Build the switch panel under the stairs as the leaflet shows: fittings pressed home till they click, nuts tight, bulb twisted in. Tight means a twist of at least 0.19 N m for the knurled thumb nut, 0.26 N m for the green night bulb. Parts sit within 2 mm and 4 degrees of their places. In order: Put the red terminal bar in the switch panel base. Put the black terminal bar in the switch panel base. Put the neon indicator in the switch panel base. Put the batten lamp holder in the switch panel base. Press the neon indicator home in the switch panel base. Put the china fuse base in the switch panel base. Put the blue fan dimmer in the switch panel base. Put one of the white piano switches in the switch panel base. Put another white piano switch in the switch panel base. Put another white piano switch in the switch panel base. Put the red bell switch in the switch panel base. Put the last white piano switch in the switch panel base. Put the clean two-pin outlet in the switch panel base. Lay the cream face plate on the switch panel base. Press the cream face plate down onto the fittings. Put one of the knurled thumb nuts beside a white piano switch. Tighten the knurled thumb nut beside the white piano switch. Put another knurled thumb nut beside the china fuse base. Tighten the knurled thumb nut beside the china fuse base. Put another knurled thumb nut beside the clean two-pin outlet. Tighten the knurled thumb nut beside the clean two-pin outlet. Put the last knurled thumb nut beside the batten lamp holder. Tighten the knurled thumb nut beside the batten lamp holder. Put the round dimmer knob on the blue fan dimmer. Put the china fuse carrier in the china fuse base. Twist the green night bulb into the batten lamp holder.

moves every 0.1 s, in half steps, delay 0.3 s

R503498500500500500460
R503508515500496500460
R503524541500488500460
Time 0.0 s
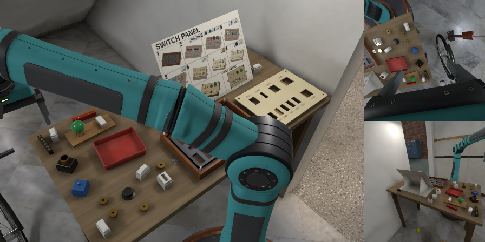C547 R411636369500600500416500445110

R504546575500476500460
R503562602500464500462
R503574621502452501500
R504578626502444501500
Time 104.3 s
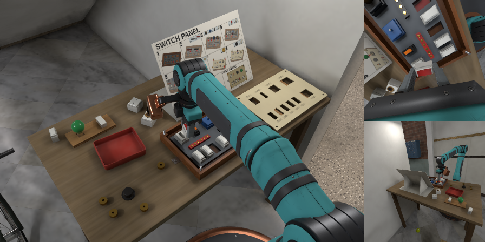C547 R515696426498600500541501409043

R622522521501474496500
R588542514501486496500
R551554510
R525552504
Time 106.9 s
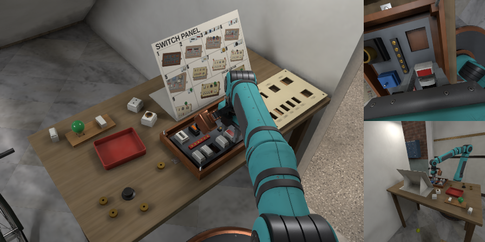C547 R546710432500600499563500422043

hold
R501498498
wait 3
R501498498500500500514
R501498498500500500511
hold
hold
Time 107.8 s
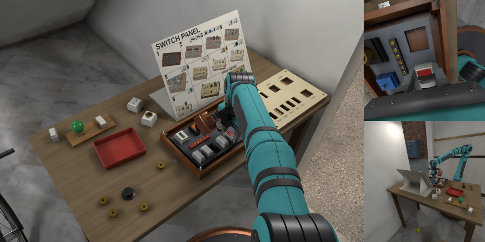C547 R546711432500600499563500422043

R501494498
R498470499
R488444498502502501505
R453424498
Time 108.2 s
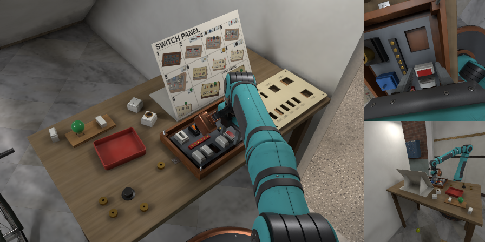C547 R546711432500600499563500422054

R413422500500504500500
R378438502
R361458501500504500500
R351474501500504500500
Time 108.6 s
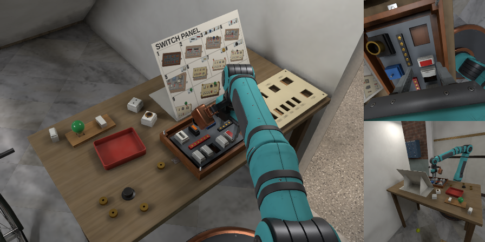C547 R539700432500600500562500422059

R346486500500506503500
R344492500500506503500
R344498500500506503500
R344498500500506503500
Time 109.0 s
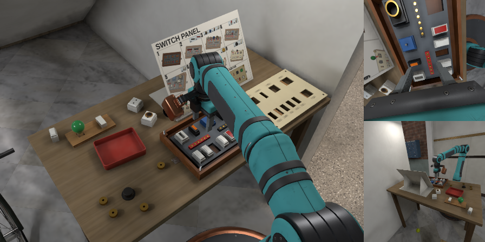C547 R518695432501600500560499420059

R346500500500506503500
R345500502500506503500
R344500500500506503500
R344500500499506502500
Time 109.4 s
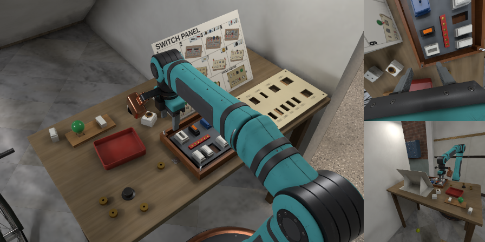C547 R487694433501600500557500418059

R345498499499508502500
R346500500
R345500502500506503500
R345500502500506503500
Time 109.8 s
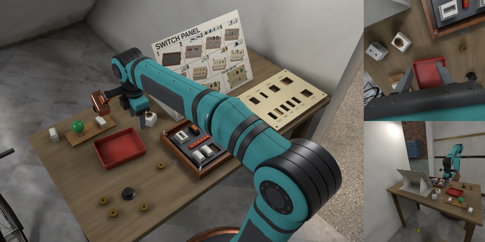C547 R460694433501600500553499415059

R344500500500506503500
R344500500500506503500
R344504500499506502500
R346510500499506502500
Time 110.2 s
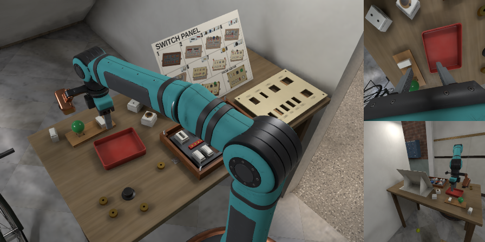C547 R433694433501600500550500413059

R352520502
R369534500500504503500
R392546501
R429554499
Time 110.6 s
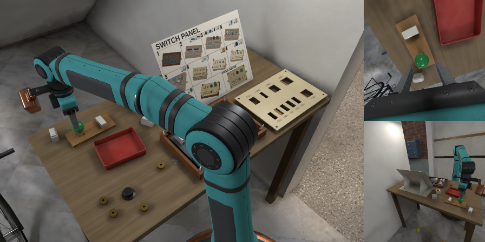C547 R409695434501600500547499412059

R462552500
R487536500
hold
hold
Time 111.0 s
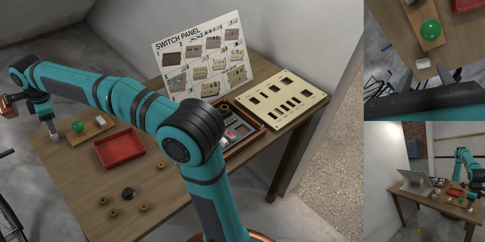C547 R391704434500600500546500411059

hold
R502512501
R502526501500502500500
R502536501
R503532500
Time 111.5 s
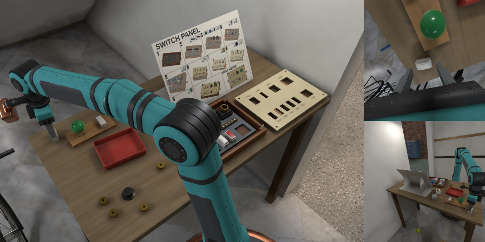C547 R390707434500600500546500411059

R503518500
R503506500500500500475
hold
hold
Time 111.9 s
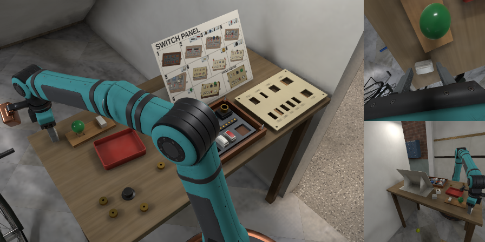C547 R390713434500600500545500411059

hold
R501492498
R501470498
R507440498
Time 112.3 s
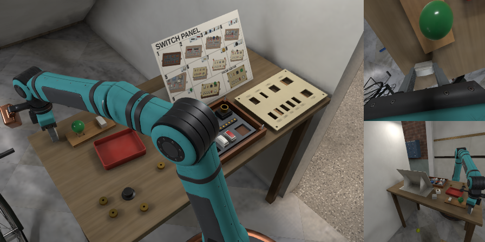C547 R390713434500600500545500411043

R526408493500498500500
R551392484
R585402473500496500500
R616422464500496500500
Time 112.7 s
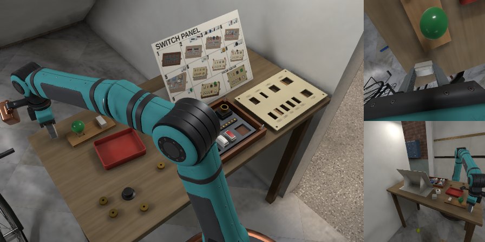C547 R392705434500600500545500411043

R636450458500494500500
R644468454500494500500
R646484455500494500500
R647492457500494500500
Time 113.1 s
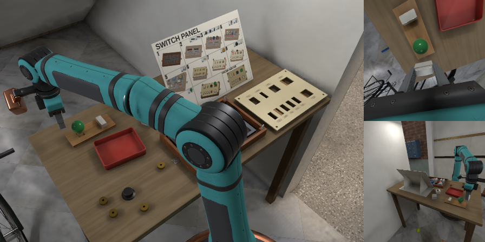C547 R409691428500600500548500412043

R651498459500494497500
R651498465500494497500
R652498470500494497500
R652498476500494500500
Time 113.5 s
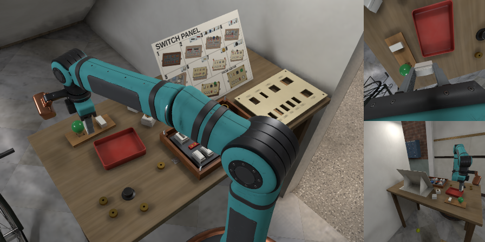C547 R432689421499600500551501414043

R653498482500492500500
R655498486501492498500
R656498494500494497500
R656498500500494497500
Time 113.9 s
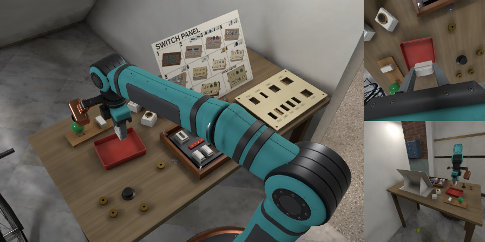C547 R461689416499600500555500416043

R656498507501494498500
R655500511501494498500
R652504514501494498500
R648510516501494496500
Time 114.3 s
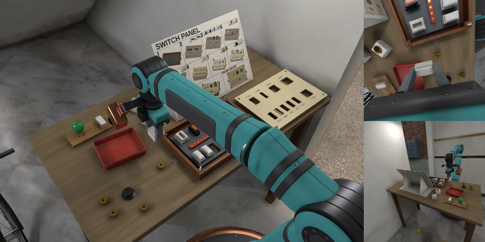C547 R485689415499600499558500418043

R646524517
R641538516501496496500
R617556514
R589570510
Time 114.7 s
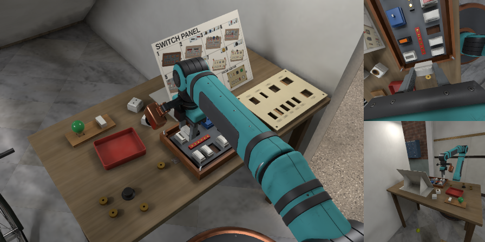C547 R514691418499600500561500421043

R553570507501498498500
R526560503501498498500
R509538502
hold
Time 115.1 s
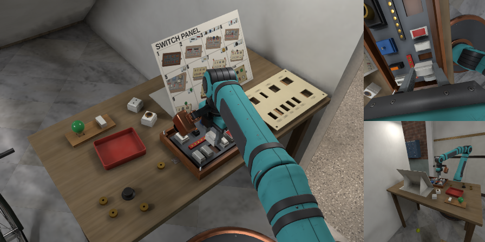C547 R531702420499600500562500422043

hold
hold
hold
R503502500
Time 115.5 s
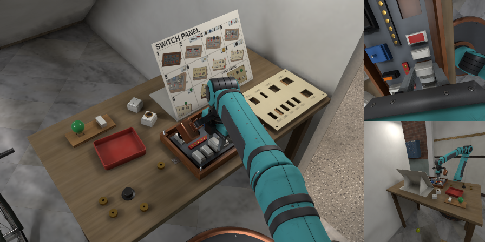C547 R532707420500600500563500422043

R503506500
R503510500
R500512500
R500512500
R500514500
R501516498
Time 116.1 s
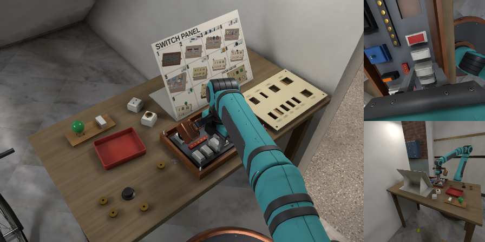C547 R532709420500600500563500422043

R501512498
R501508498
hold
hold
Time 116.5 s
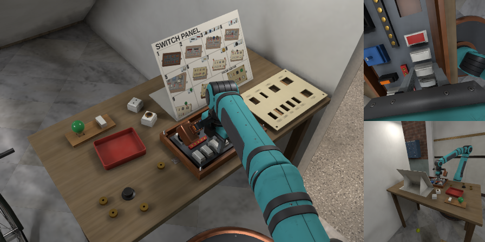C547 R532711420500600500563500422043

R501498498
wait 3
R501498498500500500515
R501498498500500500511
hold
hold
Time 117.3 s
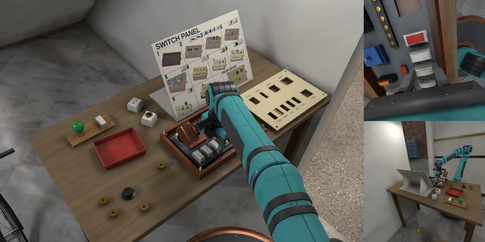C547 R532711420500600500563500422055

R500496500
R497476500
R488450498500498500505
R455434495500494500500
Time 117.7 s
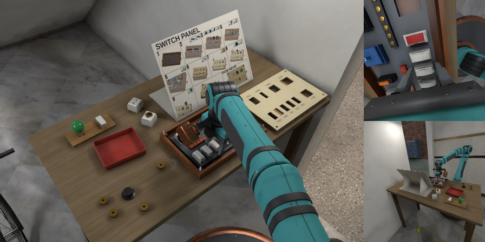C547 R532711420500600500563500422054

R415434494500490500500
R381452492500488500500
R361470491499486502500
R353486495499484502500
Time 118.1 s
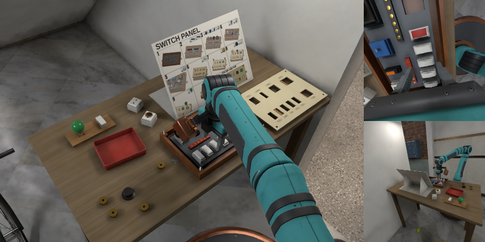C547 R525702420500600500565500424059

R349492500500482503500
R352498512500482503500
R355498527500480503500
R362500551499480502500
